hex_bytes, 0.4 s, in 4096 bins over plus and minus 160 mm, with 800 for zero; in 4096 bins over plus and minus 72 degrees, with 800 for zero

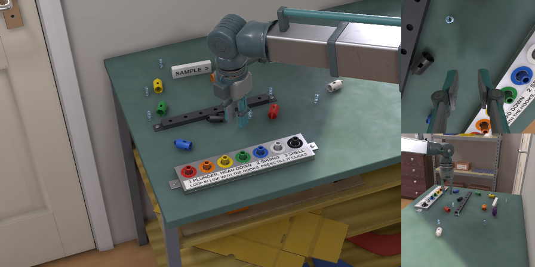R 33 999 1157, 6 100 4, 72 -1 -69, 25. Base. Camera 1059, -3 67 74, 100 5 0

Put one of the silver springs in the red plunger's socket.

60133E8068167CD734BC7800800800
